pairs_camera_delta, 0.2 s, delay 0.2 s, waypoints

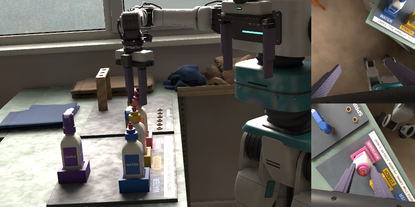R -59 -10 1675, 6 96 27, 74 14 -66, 43. L 226 -85 1266, 6 96 27, -57 -19 80, 128. Base. Camera 610, -6 -96 -27

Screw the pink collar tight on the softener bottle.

R: position x=+0 y=+0 z=+0 rotation rx=-2.8 ry=-46.4 rz=-13.0 | L: position x=+0 y=-1 z=+0 | base forward=+0 left=+0 turn_left=+0.0
